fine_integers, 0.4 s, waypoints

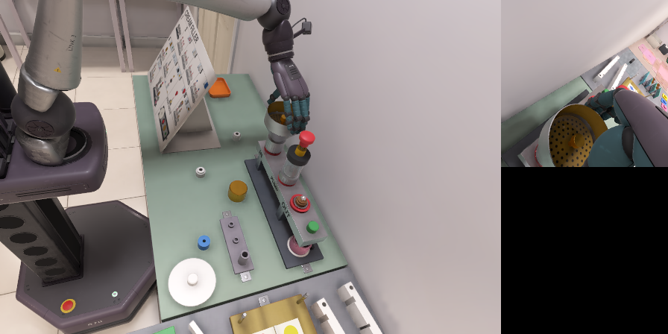R 605 -99 1037, 0 0 -100, 35 -94 0, 96, tips 15 -12 123, 21 105 124, 4 105 125, -13 103 121, -28 101 104. Base. Camera 258 -582 1476, 34 56 -75, 93 -31 19
60526,-9873,103738,-30886,-5588,-59,9600,1483,-1174,12297,2130,10489,12425,359,10461,12495,-1289,10347,12129,-2813,10057,10439,0,0,0

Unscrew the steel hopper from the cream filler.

60451,-9808,103776,-27436,-15227,29,8282,1515,1436,12631,2064,9216,12724,439,9555,12625,-1289,9997,12139,-2813,10000,10504,4,-11,1
